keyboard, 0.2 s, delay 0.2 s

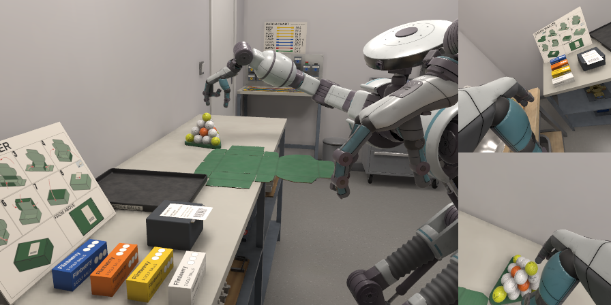R -55 288 1825, -1 100 1, -89 -2 45, 46, tips 21 12 153, 21 104 154, 8 54 92. L 243 216 601, 0 100 0, 98 0 17, 119, tips 21 14 152, 30 -130 154, 6 -130 154. Base. Camera 494, 0 28 96, 100 -1 0

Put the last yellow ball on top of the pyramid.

R> d11 r7 s8 z8
